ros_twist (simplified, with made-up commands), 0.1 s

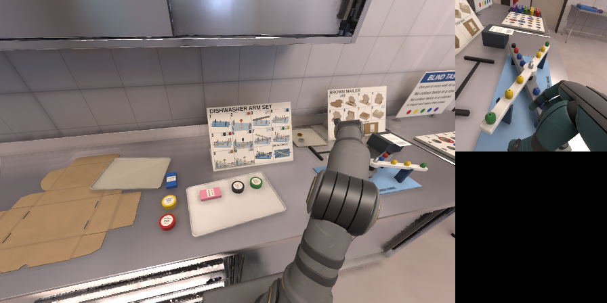R 440 -410 142, 52 -5 -85, -37 -92 -16, 33, tips 12 8 104, 13 71 105, 5 36 62. Base. Camera 24 141 564, 78 -16 -61, -20 -98 0

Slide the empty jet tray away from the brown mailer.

twist: {linear: {x: -0.015, y: 0.024, z: 0.002}, angular: {x: 0.00, y: 0.00, z: 0.00}}
gripper: {position: 0.019}
thumb: {thumb_x: 0.000, thumb_y: 0.021, thumb_z: 0.000}
index: {index_x: 0.002, index_y: -0.034, index_z: -0.001}
middle: {middle_x: 0.000, middle_y: 0.000, middle_z: 0.000}
cmd_vel: {linear: {x: 0.000, y: 0.000}, angular: {z: 0.00}}
